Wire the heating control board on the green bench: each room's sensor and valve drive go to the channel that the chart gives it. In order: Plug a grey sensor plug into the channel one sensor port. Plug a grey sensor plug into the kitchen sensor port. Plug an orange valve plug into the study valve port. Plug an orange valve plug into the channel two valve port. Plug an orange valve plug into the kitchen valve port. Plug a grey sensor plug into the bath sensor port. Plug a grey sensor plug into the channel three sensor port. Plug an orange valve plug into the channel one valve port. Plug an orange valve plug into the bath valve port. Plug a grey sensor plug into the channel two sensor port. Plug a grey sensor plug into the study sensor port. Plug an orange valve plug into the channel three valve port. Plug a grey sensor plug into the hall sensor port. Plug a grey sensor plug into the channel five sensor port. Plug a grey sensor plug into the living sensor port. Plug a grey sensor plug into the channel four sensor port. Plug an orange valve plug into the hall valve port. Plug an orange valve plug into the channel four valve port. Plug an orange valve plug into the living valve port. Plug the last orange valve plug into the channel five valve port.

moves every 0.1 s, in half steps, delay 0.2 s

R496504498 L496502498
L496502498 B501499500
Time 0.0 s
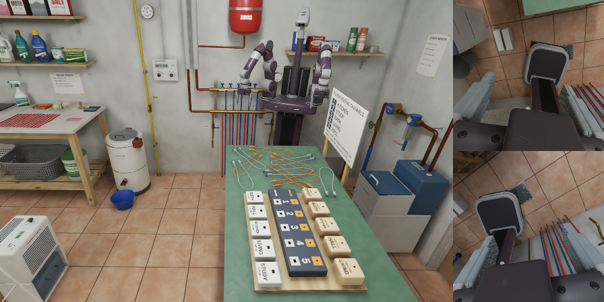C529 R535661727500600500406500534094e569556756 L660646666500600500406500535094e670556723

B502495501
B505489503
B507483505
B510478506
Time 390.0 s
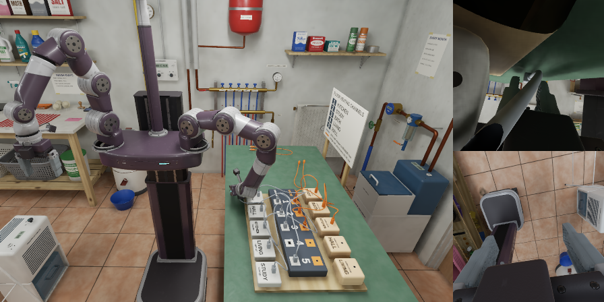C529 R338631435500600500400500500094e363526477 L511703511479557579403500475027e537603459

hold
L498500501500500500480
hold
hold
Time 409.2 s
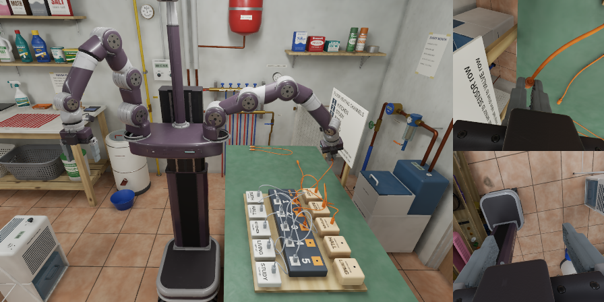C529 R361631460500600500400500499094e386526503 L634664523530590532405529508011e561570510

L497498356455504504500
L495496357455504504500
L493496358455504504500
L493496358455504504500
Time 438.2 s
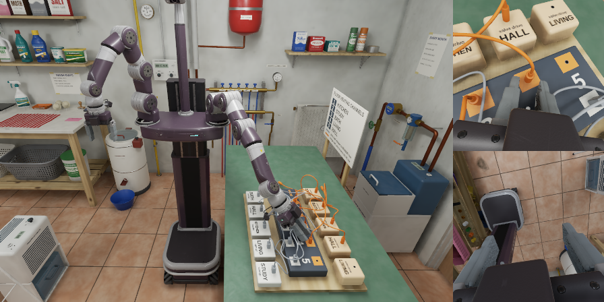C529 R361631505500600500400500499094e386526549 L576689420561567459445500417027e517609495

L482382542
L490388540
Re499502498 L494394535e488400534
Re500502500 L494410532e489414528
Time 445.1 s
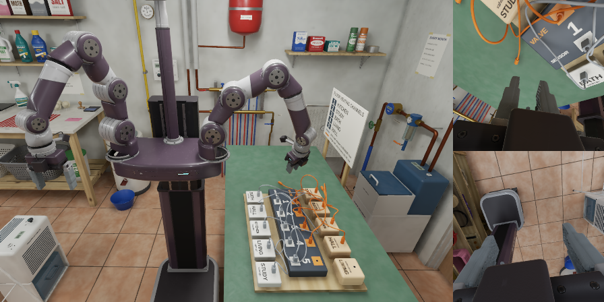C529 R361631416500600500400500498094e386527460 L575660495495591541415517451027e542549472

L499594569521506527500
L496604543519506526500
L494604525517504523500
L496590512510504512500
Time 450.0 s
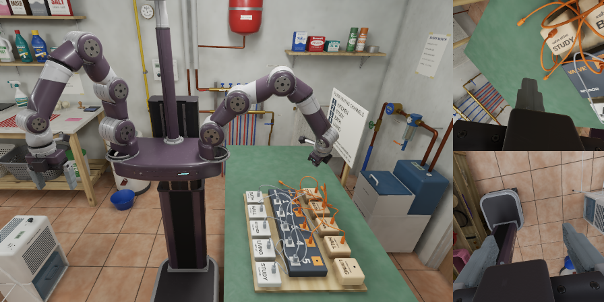C529 R361631416500600500400500498094e386527460 L601651489513583553428545448000e546552465

L484504515502502506500
L465514541507508515500
L444524568512512526500
L427532586514514534500
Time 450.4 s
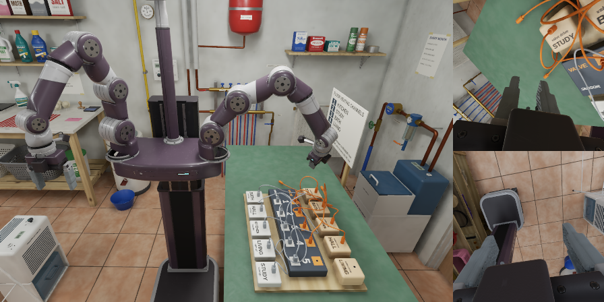C529 R361631416500600500400500498094e386527460 L599652491511583554426543449027e546552465

L423544588513516536500
L429562582515516538500
L441582568517516539500
L457600548517518539500
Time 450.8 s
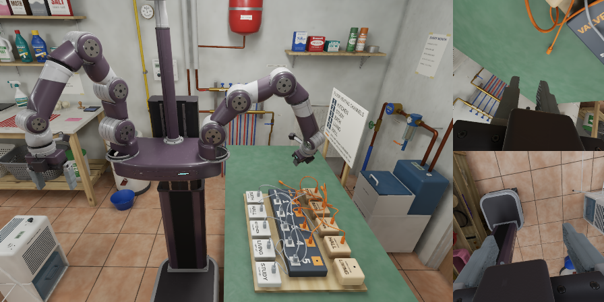C529 R361631416500600500400500498094e386527460 L585660509498579561412528461027e548555472

L473606529515518535500
L484600515512516530500
L488588507508510521500
L490576506505504508500
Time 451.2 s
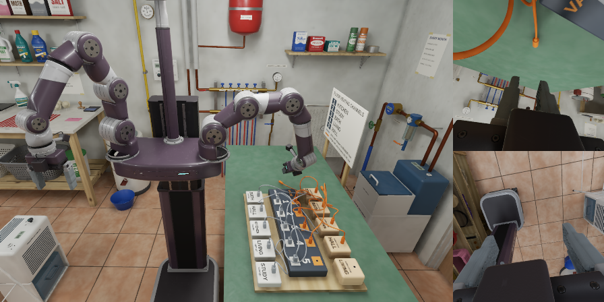C529 R361630416500600500400500498094e386527460 L577678518487571569404508473027e558574476

L493552504
L496524500
hold
hold
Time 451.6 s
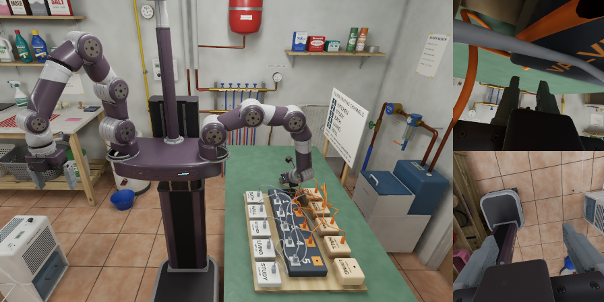C529 R361631416500600500400500498094e386527460 L576695520483566573403500477027e563591476

L499500503
L499508522500502500500
L497514540
L494520544
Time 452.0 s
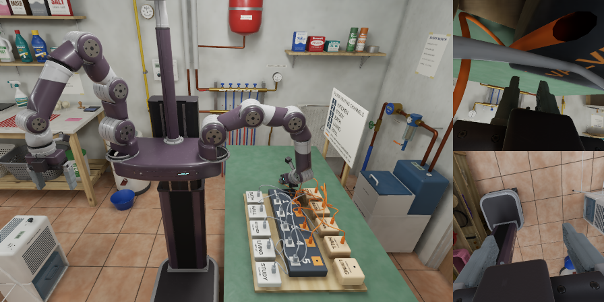C529 R361631416500600500400500498094e386527460 L576696520484566573403500478027e563592476

L496520535
L496518524500500500500
L497518514
L497516507
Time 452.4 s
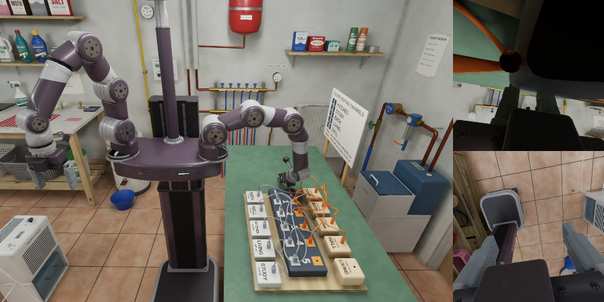C529 R361630416500600500400500498094e386527460 L575700529484566573402500478027e563596483

L497512502500500500493
L498506501
hold
hold
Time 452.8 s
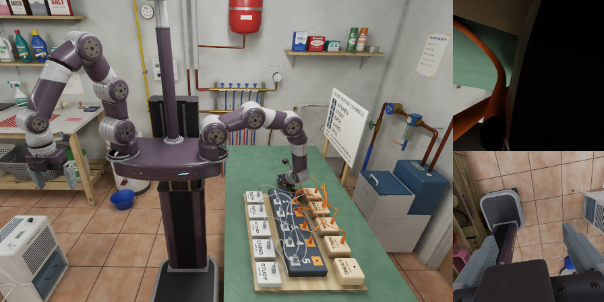C529 R361630416500600500400500498094e386527460 L575704530483566573402500478027e563599484

hold
hold
L499498498500500500480
hold
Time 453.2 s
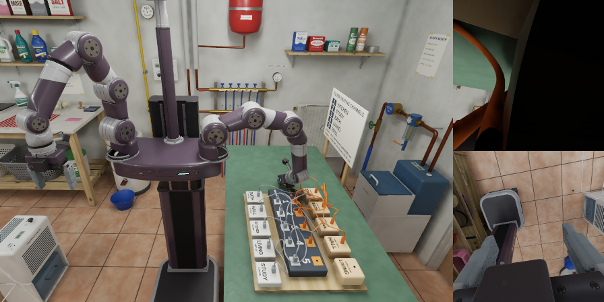C529 R361631416500600500400500498094e386527460 L575704530483566573402500478020e563600484

hold
hold
L497492499
L499462498
L500428496499500498500
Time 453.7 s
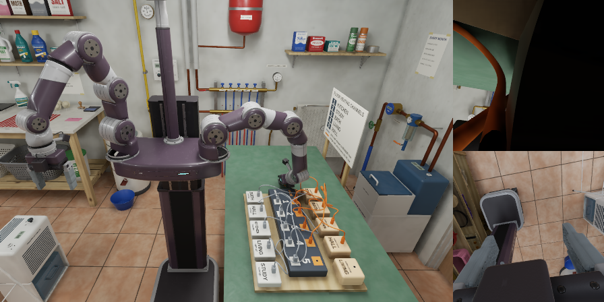C529 R361630416500600500400500498094e386527460 L575704530483566573402500478011e563600484

L499398491494496494500
L498382489487492491500
L500376488481488488500
L500376486478486488500
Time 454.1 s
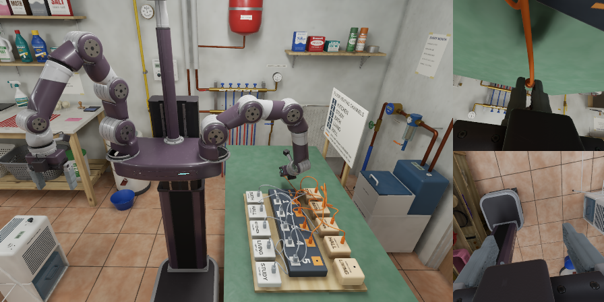C529 R361630416500600500400500498094e386527460 L575691529485568572402501478011e561586484

L504378476477486486500
L508386460477486486500
L516410428477486486500
L523438398476486484500
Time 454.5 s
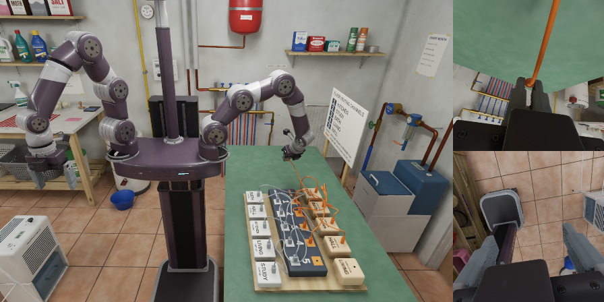C529 R361631416500600500400500498094e386527460 L576662524487581558405508468011e550559485

R499500498 L528470379474486485500
L530490370474486485500
L531500369474486485500
L531502369473486484500
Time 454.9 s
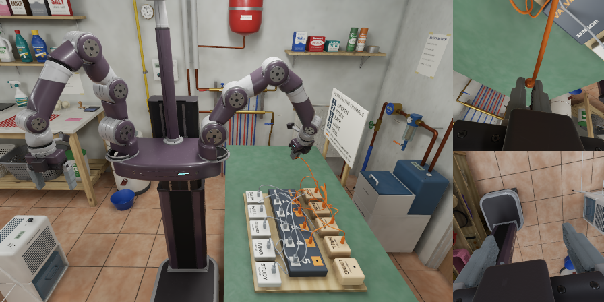C529 R361631416500600500400500498094e386527460 L580652506491589545410512459011e541547477

L530502368473488484500
L530500368473488484500
L530498368473488484500
L530498368473486484500
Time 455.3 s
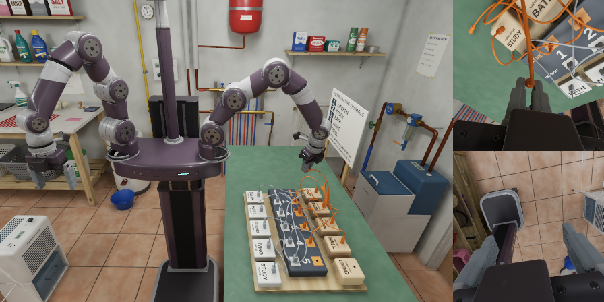C529 R361631416500600500400500498094e386527460 L587652475499596527416513447011e541546468

L531498369475486483500
L531498369475488483500
L531498369473488484500
L531496369473488484500
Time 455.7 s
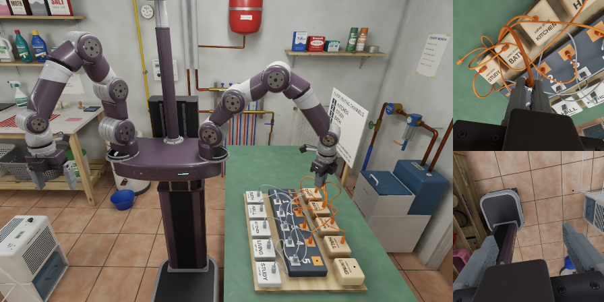C529 R361631416500600500400500498094e386527460 L594652448508599511423513437012e540547458

L531496369473488484500
L530498368475488483500
L530504370475488483500
L530516375473488484500
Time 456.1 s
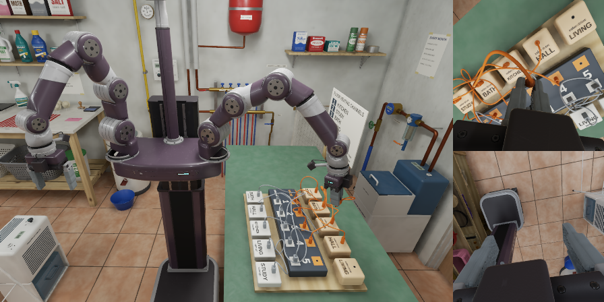C529 R361631416500600500400500498094e386527460 L600652421519598495431509428012e541551449

L526546391472488482500
L521576413475488483500
L514594444478488483500
L508598467480490487500
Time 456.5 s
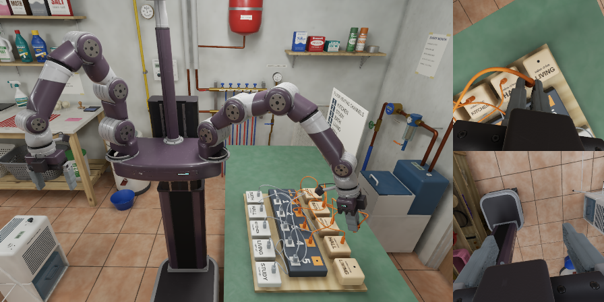C529 R361631416500600500400500498094e386527460 L606659396531593481439504421012e543560438

L502588485
L500570493
L498538497
L497512499
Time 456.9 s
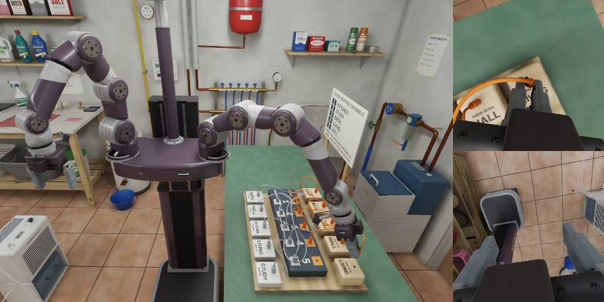C529 R361631416500600500400500498094e386527460 L608679390538589474443500418012e547575432

L498498501499500498500
hold
hold
L499502503499500498500
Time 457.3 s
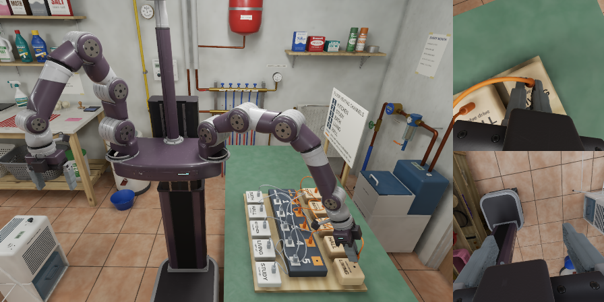C529 R361631416500600500400500498094e386527460 L608683389538588473443500418012e548579431

L501506502498500497500
L501508502497500495500
L501508502497500495500
L499508503497500495500
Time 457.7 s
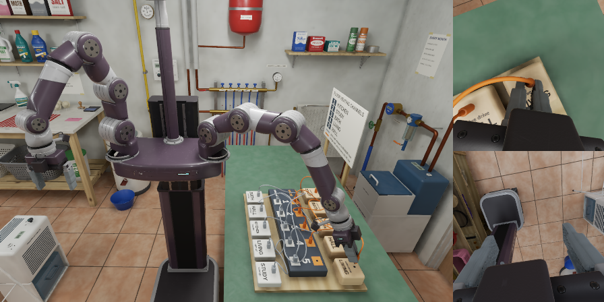C529 R361631416500600500400500498094e386527460 L608684389540587472443500418012e548580431

L499508503
Re500502500 L499506503e507502496
L499506503e507504496
L498506501e503506498
